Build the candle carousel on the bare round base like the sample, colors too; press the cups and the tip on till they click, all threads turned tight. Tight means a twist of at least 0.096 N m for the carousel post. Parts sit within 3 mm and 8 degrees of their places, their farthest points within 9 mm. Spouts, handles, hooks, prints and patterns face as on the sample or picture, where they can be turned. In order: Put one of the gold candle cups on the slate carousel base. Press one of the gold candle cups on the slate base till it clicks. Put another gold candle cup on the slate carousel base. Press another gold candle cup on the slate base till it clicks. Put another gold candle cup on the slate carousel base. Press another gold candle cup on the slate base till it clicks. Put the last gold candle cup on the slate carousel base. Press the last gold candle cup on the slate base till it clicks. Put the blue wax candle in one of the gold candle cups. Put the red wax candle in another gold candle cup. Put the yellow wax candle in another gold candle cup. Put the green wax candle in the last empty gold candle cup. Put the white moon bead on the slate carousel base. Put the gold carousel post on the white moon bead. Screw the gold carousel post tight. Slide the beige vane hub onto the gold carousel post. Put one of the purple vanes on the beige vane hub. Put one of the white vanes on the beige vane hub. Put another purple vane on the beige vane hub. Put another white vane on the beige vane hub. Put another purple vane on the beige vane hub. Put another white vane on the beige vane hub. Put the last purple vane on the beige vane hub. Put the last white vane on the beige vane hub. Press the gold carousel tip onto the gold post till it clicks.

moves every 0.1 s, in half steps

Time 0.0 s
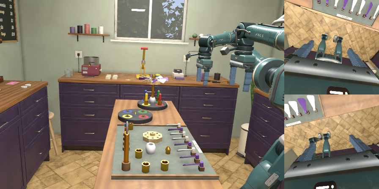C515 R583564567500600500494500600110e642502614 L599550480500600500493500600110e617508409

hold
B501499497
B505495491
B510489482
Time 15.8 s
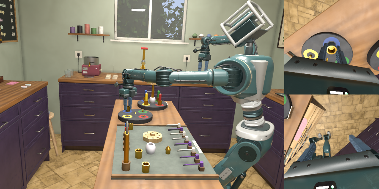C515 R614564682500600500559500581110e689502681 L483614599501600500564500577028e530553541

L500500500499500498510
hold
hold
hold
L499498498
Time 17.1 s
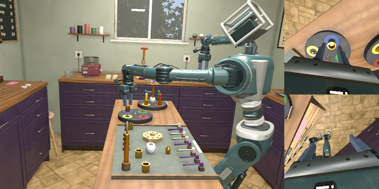C515 R614564682500600500559500581110e689502682 L483607598501600500564499577038e530550541

hold
L500500500
hold
L500500500
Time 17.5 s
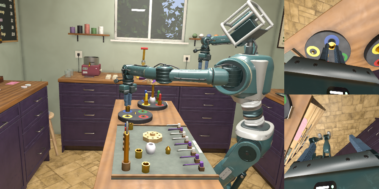C515 R614564682500600500559500581110e689502682 L483607598501600500564499577019e530550541

L500508500
L500516500
L500522500
L500524500
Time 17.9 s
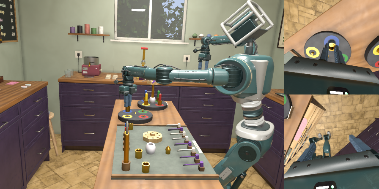C515 R614563682500600500559500581110e689502682 L483609599501600500564499577019e530551541

L500532500
L500538500
hold
hold
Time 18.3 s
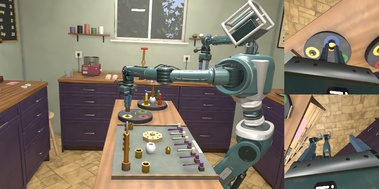C515 R615563681499600500559500581110e689502682 L483609599500600500564500577019e530551542

L500538500
hold
hold
L500524500
L502508499
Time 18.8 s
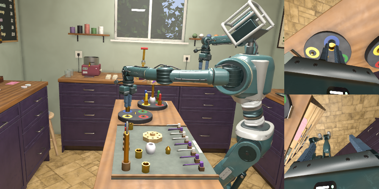C515 R615564681500600500559500581110e689502682 L483609598501600500564499577019e530551542

L502488492
L503468479500500500529
L507460451e489476438
L508472422e490480412
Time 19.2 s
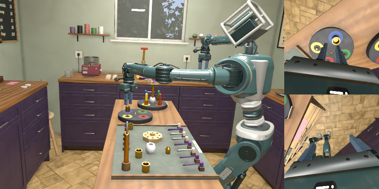C515 R614563682500600500559500581110e689502682 L484604591501600500564500577032e529548535

L509490405500502500500e497490398
L510498399e505498395
L512500398e513500400
L512502398e519500406
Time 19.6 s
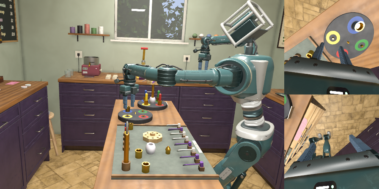C515 R614564682500600500559500581110e689502682 L486603570500600500565500576048e530547512

L512502398e523500410
L512504398e528500414
L511508401e532500419
L511512405
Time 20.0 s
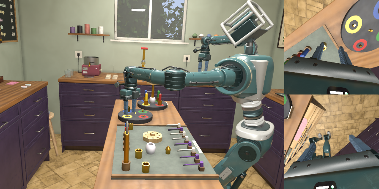C515 R614563682500600500559500581110e689502682 L488604551500600500565500576048e536547494

L508520422500502500500
L506530442
L502534470
L501532490
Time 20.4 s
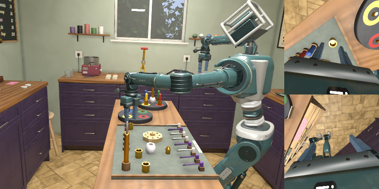C515 R614564682500600500559500581110e689502682 L490609538500600500565500576048e541548484

L500518500
hold
hold
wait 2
L500512504
